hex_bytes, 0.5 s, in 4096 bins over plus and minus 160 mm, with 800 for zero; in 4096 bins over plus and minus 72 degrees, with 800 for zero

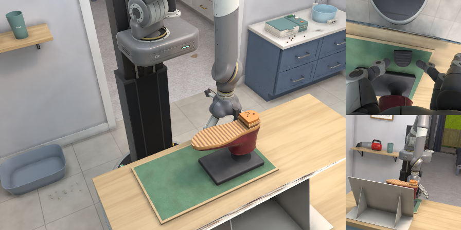R 146 863 940, 0 100 0, 83 0 56, 66, tips 0 -45 171, 30 124 157, 0 44 174, -30 124 157. Camera 909, -3 63 77, 100 5 0

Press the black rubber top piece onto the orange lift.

7F97FB8E8800800800A5480083D79C8008008008007A4775800800800
